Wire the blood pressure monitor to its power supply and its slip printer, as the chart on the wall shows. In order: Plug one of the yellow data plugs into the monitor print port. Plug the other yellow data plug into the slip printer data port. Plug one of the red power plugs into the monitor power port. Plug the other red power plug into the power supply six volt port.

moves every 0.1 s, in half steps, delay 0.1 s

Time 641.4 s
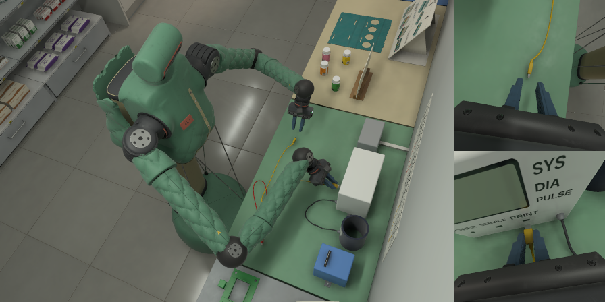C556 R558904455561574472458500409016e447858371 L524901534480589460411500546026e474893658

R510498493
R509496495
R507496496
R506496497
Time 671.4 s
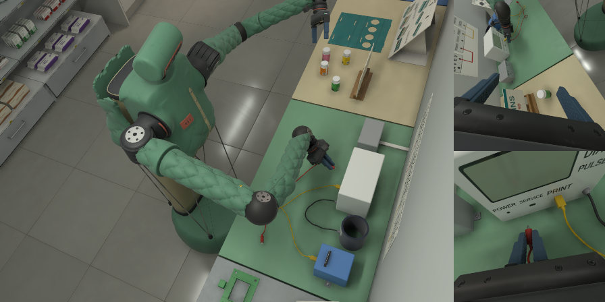C556 R560901480558575468452500412012e479809391 L560842620493563423464571561110e455868685

R542506515501490499500
R530510499
R519508493500498500500
R509504495
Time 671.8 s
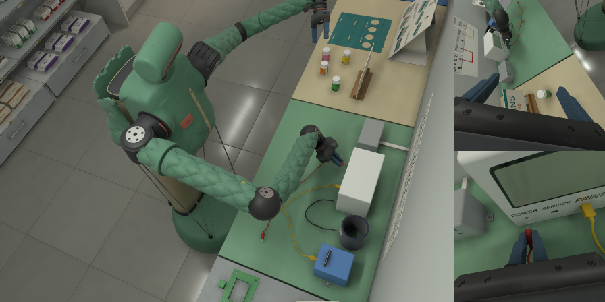C556 R569903483561574472457500409012e481811395 L560841620493563423464571561110e456868685

R502500496
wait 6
R496496498
hold
hold
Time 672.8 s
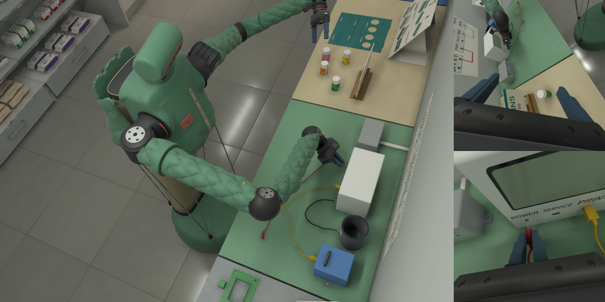C556 R570904482561575472458500409012e481811395 L560842620493563423464571561110e456868685

hold
R501496499
R507496496499500499500
R510496493
R510496493
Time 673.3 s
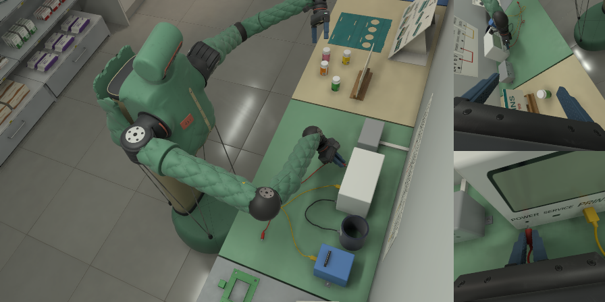C556 R571903482561574472458500409012e481811395 L560842620493563423464571561110e456868685

R511496492e508500514
R513496493
R514496492
R516496490
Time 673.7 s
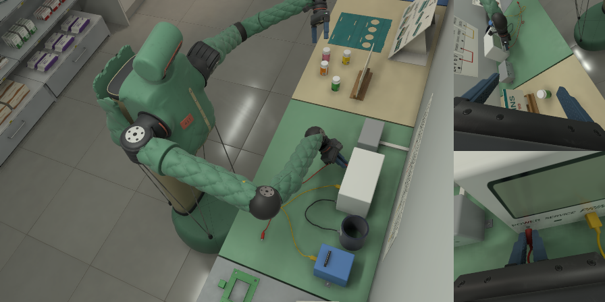C556 R574903481560575472458500409012e482810396 L560841620493563423464571561110e455868685

R517496489
R520496489
hold
hold
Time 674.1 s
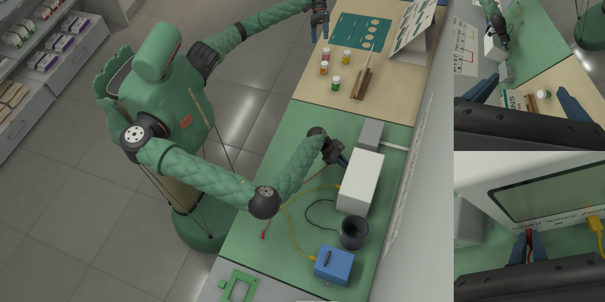C556 R575903480560575472458499409012e482811396 L560841620493563423464571561110e456867685

hold
R509496495
R504496496
R500496497
R497496500
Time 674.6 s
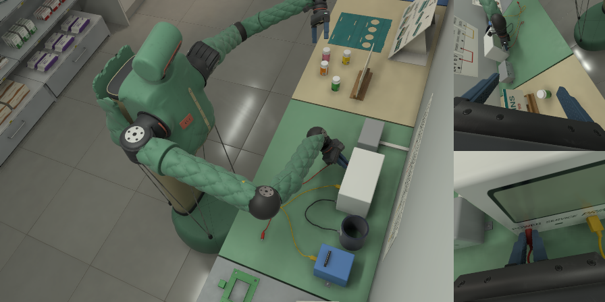C556 R575903480560575472458500409012e482811396 L560842620493563423464571561110e456867685

hold
R497496500
hold
hold
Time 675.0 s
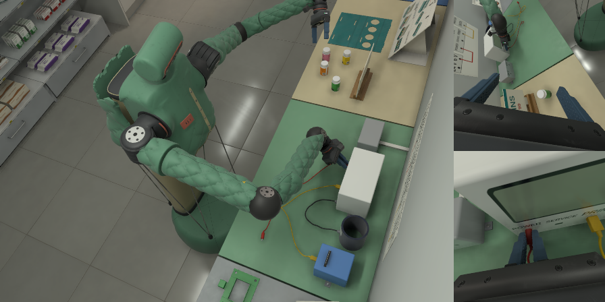C556 R575903480561574472458500409012e482811396 L560842620493563423464571561110e455867685

R497496500501500499522
hold
hold
hold
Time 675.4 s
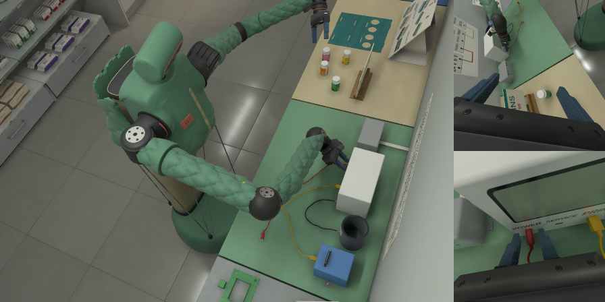C556 R575903480561574472458500409034e482811396 L560841620493563423464571561110e455868685

R494496500
R490490501
R484480504
R473468509500502500500
